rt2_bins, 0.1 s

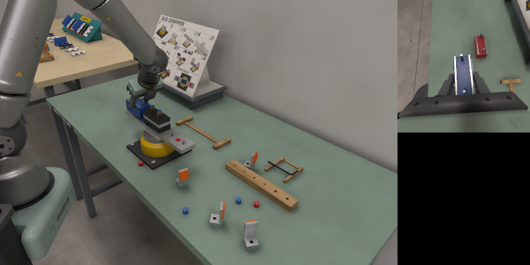R 441 -235 951, 42 38 -83, 66 -75 0, 46. Base. Camera -528 -466 1433, 85 2 -53, 2 -100 0

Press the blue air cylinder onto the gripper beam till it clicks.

0 128 128 126 128 128 128 173 128 128 128
